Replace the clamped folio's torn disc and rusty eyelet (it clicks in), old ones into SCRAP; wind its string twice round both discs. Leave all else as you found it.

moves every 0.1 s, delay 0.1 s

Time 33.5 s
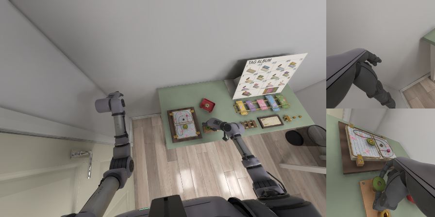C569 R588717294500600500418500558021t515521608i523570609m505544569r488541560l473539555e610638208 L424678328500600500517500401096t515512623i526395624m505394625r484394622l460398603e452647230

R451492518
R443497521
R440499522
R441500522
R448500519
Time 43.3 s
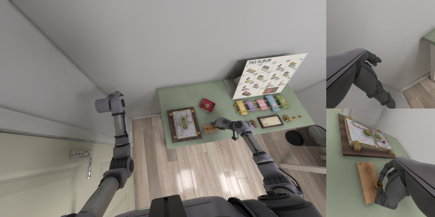C569 R605717296500600500419500559007t515530608i522560610m505544564r488542557l473539552e620630213 L424678328500600500517500401096t515512623i526395624m505394625r484394622l460398603e452647230

R474480507m500501499r500501499l500501499
R464483509
R453490511
R446497513
R441500515
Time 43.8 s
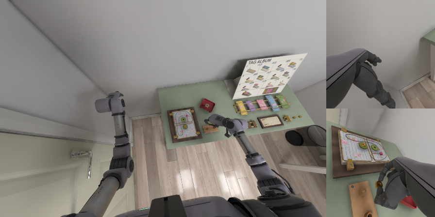C569 R585710300500600500419500559007t515530609i522560610m505545563r488543556l472540551e610638211 L424678328500600500517500401096t515512623i526395624m505394625r484394622l460398603e452647230

R440500515
R441500515
R443500514
R448500513
R458500510
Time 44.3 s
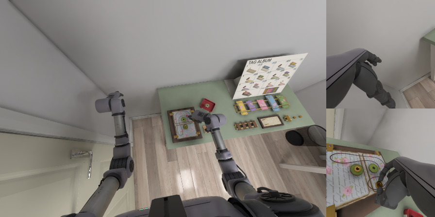C569 R555710307500600500419500559007t515530609i522560610m505545563r488543556l472540551e579652215 L424678328500600500517500401096t515512623i526395624m505394625r484394622l460398603e452647230

R468501507
R479503505
R485506504
R488508503
R491509502
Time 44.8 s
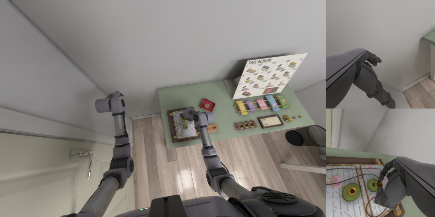C569 R543713310500600500419500558007t515530609i522560610m505545563r488543556l472540551e566653218 L424678328500600500517500401096t515512623i526395624m505394625r484394622l460398603e452647230

R494507501
R497503501
hold
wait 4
R501500500
hold
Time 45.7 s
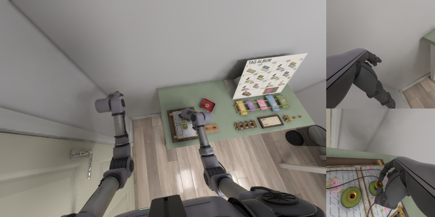C569 R542714310500600500419500559007t515530609i522560610m505545563r488543556l472540551e564653219 L424678328500600500517500401096t515512623i526395624m505394625r484394622l460398603e452647230

hold
hold
R500503500499499500500
R500506500
R500507501
R500506500
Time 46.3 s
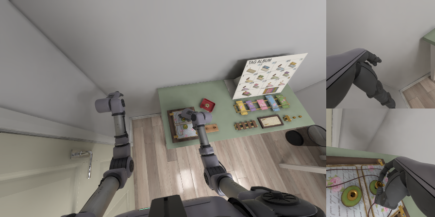C569 R542716310500600500418500558007t515530609i522560610m505545563r488543556l472540551e565653220 L424678328500600500517500401096t515512623i526395624m505394625r484394622l460398603e452647230

R500504500
hold
R500501500
hold
hold
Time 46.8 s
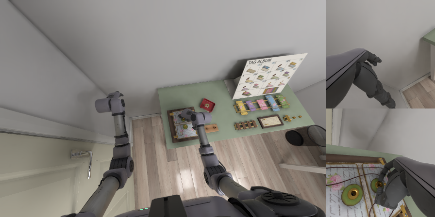C569 R542717310500600499418500558007t515530609i522560610m505545563r488543556l472540551e565653220 L424678328500600500517500401096t515512623i526395624m505394625r484394622l460398603e452647230

R500503500t505519491l500501500
R500506500
R499507500
R499509499
R499511499
